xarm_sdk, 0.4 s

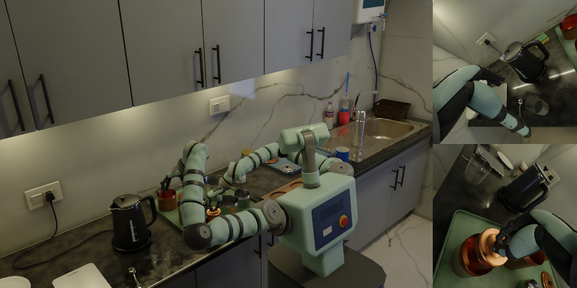R 439 199 127, 3 6 -100, 50 86 7, 5, tips 13 29 104, 19 48 106, 4 46 105. L 346 430 349, 0 0 -100, -87 -50 0, 81, tips 13 10 103, 18 -89 104, 3 -90 105. Base. Camera -740 1049 1060, 74 -55 -39, -62 -79 -5
right.set_servo_cartesian([438.9, 199.0, 127.4, 176.1, -0.5, 149.9])
right.set_gripper_position(55)
right.move_thumb(12.9, 29.0, 104.2)
right.move_index(18.6, 47.7, 105.9)
right.move_middle(3.7, 45.9, 105.4)
left.set_servo_cartesian([346.3, 429.8, 349.3, -179.9, 0.0, -60.1])
left.set_gripper_position(850)
left.move_thumb(12.7, 10.3, 103.3)
left.move_index(17.8, -89.0, 104.3)
left.move_middle(3.4, -89.5, 105.2)
base.move(0.0, 0.0, 0.0)

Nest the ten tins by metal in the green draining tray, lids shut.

right.set_servo_cartesian([438.8, 198.0, 87.5, 176.1, -0.5, 149.9])
right.set_gripper_position(0)
right.move_thumb(14.4, 42.7, 98.9)
right.move_index(17.3, 38.0, 102.4)
right.move_middle(3.4, 41.9, 103.8)
left.set_servo_cartesian([346.4, 429.9, 349.2, -179.9, 0.0, -60.1])
base.move(-0.1, 0.0, 0.0)
